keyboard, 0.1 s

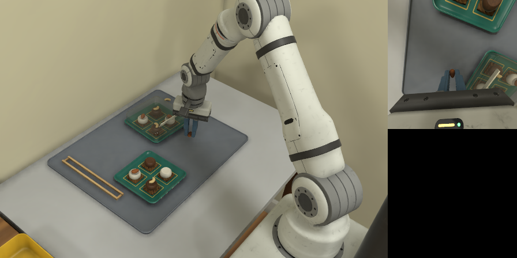R 57 923 1064, 0 100 0, -97 0 23, 13. Base. Camera 1774, 5 65 76, 100 -7 0

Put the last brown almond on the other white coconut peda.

> a6 r3 s14 q4 x3
